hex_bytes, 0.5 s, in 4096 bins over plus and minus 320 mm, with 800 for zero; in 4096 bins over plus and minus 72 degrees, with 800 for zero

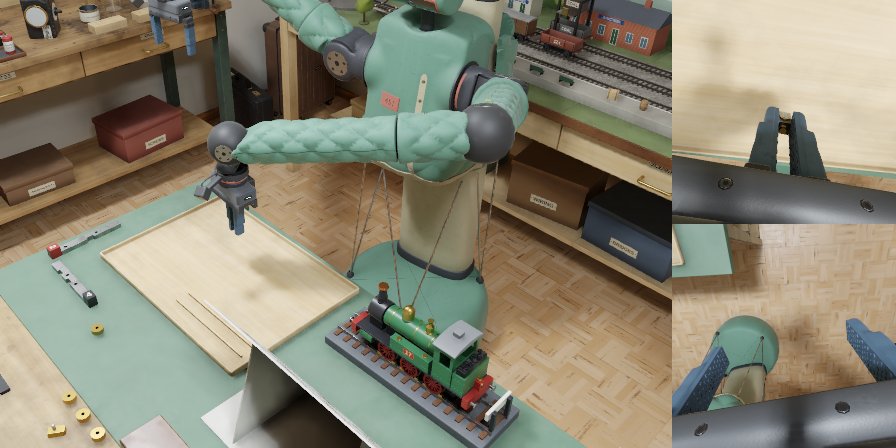R -407 717 1726, 0 100 0, -79 0 61, 110. L -210 929 1235, -1 100 0, -63 -1 78, 11. Base. Camera 1047, 0 60 80, 100 -1 0

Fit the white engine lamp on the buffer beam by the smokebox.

8007FD7FF8008008000007414FA7958007FDB56FFE800800800
